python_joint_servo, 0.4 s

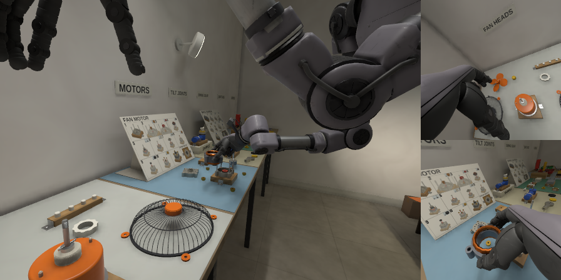R joints -18 4 105 -42 -58 120, 409 -393 131, 64 0 -77, 0 -100 0, 64, tips 15 6 125, 24 85 126, 5 85 125, -12 43 55, -28 40 51. L joints 40 -20 98 -20 -101 -3, 602 158 394, 0 0 -100, -100 0 0, 96, tips 15 12 123, 26 -105 124, 5 -106 125, -16 -106 122, -40 -102 103. Torso joints 605. Base. Camera 468 399 360, -5 -98 -20, -100 4 5
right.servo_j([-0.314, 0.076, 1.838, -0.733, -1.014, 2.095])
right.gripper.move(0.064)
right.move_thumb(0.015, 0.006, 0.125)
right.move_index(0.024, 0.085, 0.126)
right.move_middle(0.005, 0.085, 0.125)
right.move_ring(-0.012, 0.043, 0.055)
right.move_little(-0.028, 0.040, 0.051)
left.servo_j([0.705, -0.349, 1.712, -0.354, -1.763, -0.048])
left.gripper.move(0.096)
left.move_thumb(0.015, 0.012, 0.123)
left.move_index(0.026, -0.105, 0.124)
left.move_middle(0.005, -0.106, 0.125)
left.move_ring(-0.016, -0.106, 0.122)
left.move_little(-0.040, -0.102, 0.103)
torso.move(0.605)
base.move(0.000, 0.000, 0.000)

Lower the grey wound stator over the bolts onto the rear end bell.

right.servo_j([-0.348, 0.154, 1.871, -0.752, -1.256, 2.339])
right.gripper.move(0.050)
right.move_thumb(0.021, 0.054, 0.114)
right.move_index(0.022, 0.059, 0.121)
right.move_middle(0.005, 0.060, 0.118)
right.move_ring(-0.012, 0.042, 0.056)
right.move_little(-0.027, 0.040, 0.051)
left.servo_j([0.705, -0.350, 1.711, -0.356, -1.762, -0.049])
